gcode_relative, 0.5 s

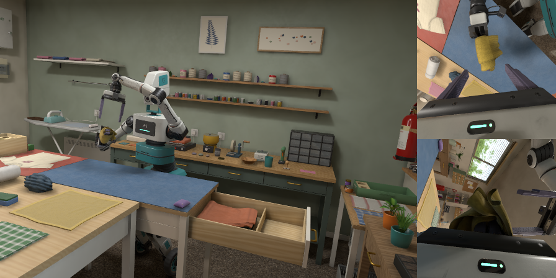R 440 -5 405, 36 86 36, -30 -26 92, 5. L 410 -27 485, 26 8 -96, -87 44 -20, 110. Base. Camera 1522 1558 724, -80 -58 -17, -60 80 8

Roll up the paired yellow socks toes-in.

T1 G91 G1 X0.0 Y0.0 Z0.0 A0.0 B0.0 C0.0 S0.3
T2 G91 G1 X-0.8 Y-16.0 Z-32.4 A1.0 B-0.5 C0.4 S103.6
